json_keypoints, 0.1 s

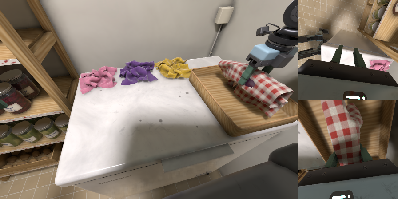R 448 -464 115, 0 1 -100, -4 -100 -1, 58. L 482 297 152, 0 1 -100, 100 -4 0, 34. Base. Camera 212 -21 391, 65 -18 -74, -26 -96 0
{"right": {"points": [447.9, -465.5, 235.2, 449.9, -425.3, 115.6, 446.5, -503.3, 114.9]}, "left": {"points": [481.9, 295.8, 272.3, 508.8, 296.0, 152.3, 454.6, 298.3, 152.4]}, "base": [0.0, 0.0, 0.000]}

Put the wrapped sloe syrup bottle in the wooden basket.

{"right": {"points": [447.3, -465.7, 235.4, 449.3, -430.5, 115.7, 446.4, -498.5, 115.0]}, "left": {"points": [481.5, 296.2, 272.4, 508.4, 296.3, 152.3, 454.2, 298.6, 152.4]}, "base": [-0.1, 0.1, 0.000]}
